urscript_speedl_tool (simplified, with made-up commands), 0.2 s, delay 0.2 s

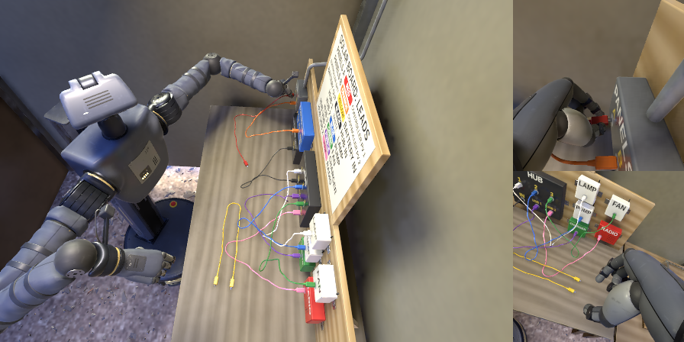R -222 753 216, 3 97 25, 99 0 -12, 24, tips 15 20 125, 15 74 125, 7 43 74, -10 40 66, -21 39 60. L 217 913 1084, 61 77 16, 25 0 -97, 0, tips 10 -39 123, 15 -60 127, 6 -45 63, -10 -43 55, -22 -42 51. Base. Camera 1116, 4 83 56, 100 -5 0

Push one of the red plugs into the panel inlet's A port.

right: speedl(in_tool([0.000, 0.000, 0.000, 0.00, 0.00, 0.00]), a=5)
right: rq_move(193)
right: set_thumb([0.000, 0.000, 0.000])
right: set_index([0.000, 0.000, 0.000])
right: set_middle([0.000, 0.000, 0.000])
right: set_ring([0.000, 0.000, 0.000])
right: set_little([0.000, 0.000, 0.000])
left: speedl(in_tool([0.011, 0.007, 0.003, 0.05, -0.01, -0.06]), a=5)
left: rq_move(255)
left: set_thumb([-0.006, 0.000, 0.004])
left: set_index([0.000, 0.000, 0.000])
left: set_middle([0.000, 0.000, 0.000])
left: set_ring([0.000, 0.000, 0.000])
left: set_little([0.000, 0.000, 0.000])
set_base([0.000, 0.000, 0.00])
